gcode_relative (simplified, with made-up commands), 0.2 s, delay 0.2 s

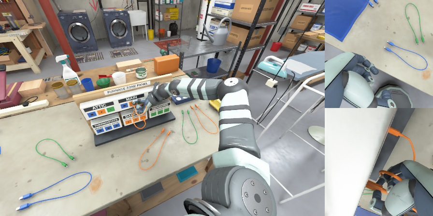R 609 -300 208, 73 68 -2, -14 11 -98, 0, tips 12 31 89, 16 50 91, 5 38 52, -8 36 47. L 460 331 346, -21 -78 -59, -58 -39 72, 22, tips 13 -15 91, 14 -63 91, 5 -37 63, -8 -34 56. Base. Head -43 43. Camera 112 -55 685, 53 -50 -68, -68 -73 0

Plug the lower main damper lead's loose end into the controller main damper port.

T1 G91 G1 X-2.9 Y0.8 Z-0.1
T2 G91 G1 X0.0 Y0.0 Z0.0 A0.0 B0.0 C0.0 S21.7
